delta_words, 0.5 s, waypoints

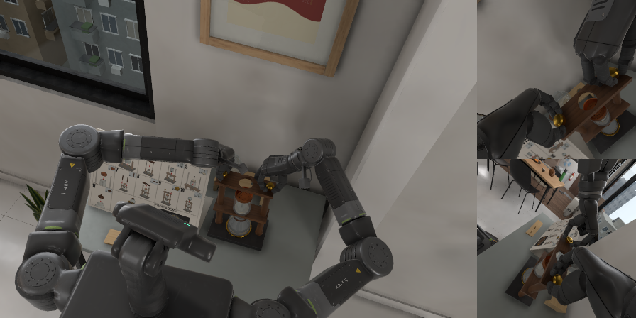R 184 994 728, 1 100 0, -97 1 26, 14, tips 19 33 123, 23 59 124, 6 65 124, -10 43 56, -22 41 51. L 40 992 773, 0 100 0, -40 0 -92, 20, tips 16 -29 124, 23 -64 125, 7 -64 124, -10 -43 56, -21 -42 51. Base. Camera 2037, 7 76 64, 100 -9 0

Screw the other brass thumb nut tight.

R down 1 tipaway 0 close 14t499508498i500497499m499495499r500500500l501500501 L left 1 away 1 tipaway 0 close 15t500496499i500502500m500502499r500500500l500501500 B500500500
